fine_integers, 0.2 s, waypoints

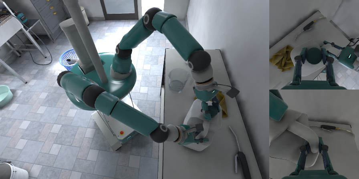R 725 163 175, 46 73 -50, 85 -53 -1, 23. L 687 221 277, 56 0 -83, 1 -100 0, 45. Camera 723 -142 806, -51 29 -81, 59 80 -9
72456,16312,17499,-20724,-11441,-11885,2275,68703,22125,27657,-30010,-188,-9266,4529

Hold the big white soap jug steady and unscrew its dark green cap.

72416,16348,17528,-20712,-11485,-11912,7,68715,22336,27597,-28767,-5022,-8781,3634
